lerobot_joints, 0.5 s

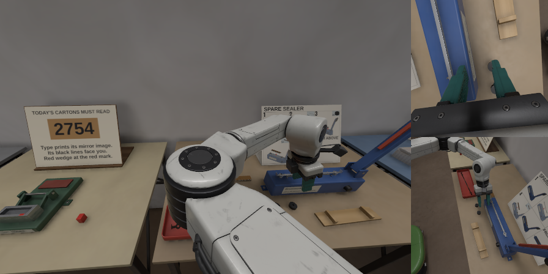R joints -32 86 94 94 -97 -70 -144, 790 -207 114, -3 -32 -95, -99 10 -1, 42. Torso joints 347. Base. Camera 530 181 508, 83 -14 -54, -17 -99 0
{"j1.pos": -32.3, "j2.pos": 86.4, "j3.pos": 94.5, "j4.pos": 93.8, "j5.pos": -96.8, "j6.pos": -70.3, "j7.pos": -143.7, "grip.pos": 45, "t1.pos": 346.7, "forward.pos": 0.0, "left.pos": 0.0, "turn_left.pos": 0.0}

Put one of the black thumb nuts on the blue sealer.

{"j1.pos": -31.5, "j2.pos": 92.6, "j3.pos": 101.9, "j4.pos": 98.2, "j5.pos": -91.1, "j6.pos": -77.7, "j7.pos": -150.6, "grip.pos": 45, "t1.pos": 347.4, "forward.pos": 0.0, "left.pos": 0.0, "turn_left.pos": 0.0}
